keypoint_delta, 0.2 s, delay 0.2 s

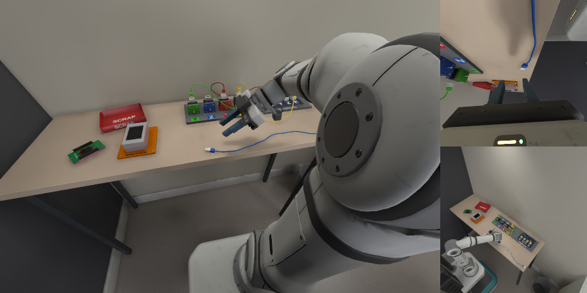R 17 321 409, -74 67 -4, 19 15 -97, 38. Base. Head -10 45. Camera 400, 0 71 71, 100 0 0

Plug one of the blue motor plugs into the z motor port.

R474532468489484503473468500 B500500500
